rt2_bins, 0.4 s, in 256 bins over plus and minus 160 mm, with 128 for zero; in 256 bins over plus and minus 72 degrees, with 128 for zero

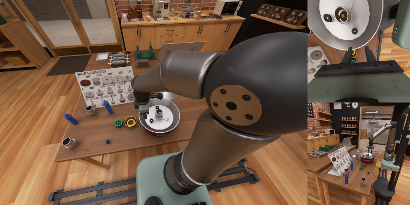R 342 137 203, -1 -1 -100, -100 0 1, 39. Base. Camera 8 137 709, 63 -10 -77, -16 -99 0

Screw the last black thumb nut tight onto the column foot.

0 111 174 74 128 128 164 157 128 128 128
